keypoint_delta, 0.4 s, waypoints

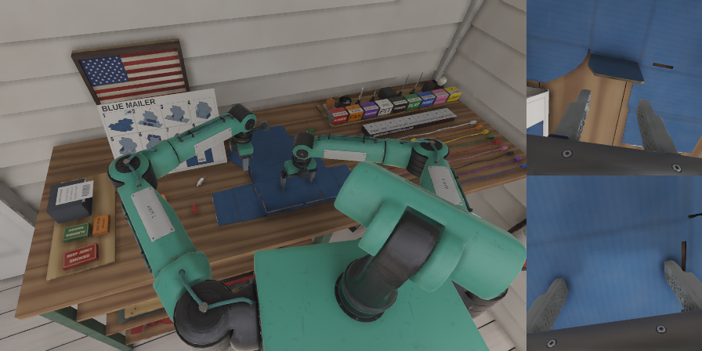R 149 879 691, -1 100 2, 95 0 30, 106. L -60 790 717, -1 100 1, 29 1 -96, 51. Base. Camera 893, 1 77 64, 100 -2 0

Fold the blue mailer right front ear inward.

R499519498501503500509497504 L572480463517497445487501546 B500500500
